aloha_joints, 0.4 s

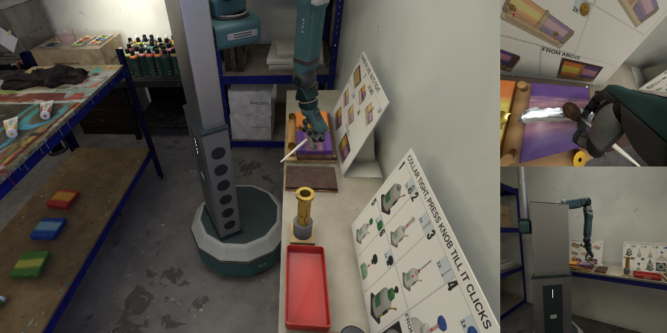R joints 70 66 118 -18 1, 199 -342 76, -11 36 -93, 29 -88 -38, 0, tips 18 35 106, 19 55 108, 7 45 63. Torso joints 898. Base. Camera -359 -1125 735, 29 72 -64, 91 -42 -6
[1.227, 1.144, 2.056, -0.315, 0.025, 0.00, 0.018, 0.035, 0.106, 0.019, 0.055, 0.108, 0.007, 0.045, 0.063, 0.898, 0.000, 0.000, 0.000]

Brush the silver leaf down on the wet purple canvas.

[1.223, 1.118, 2.128, -0.492, -0.167, 0.00, 0.018, 0.040, 0.103, 0.020, 0.050, 0.105, 0.007, 0.045, 0.063, 0.898, 0.000, 0.000, 0.000]
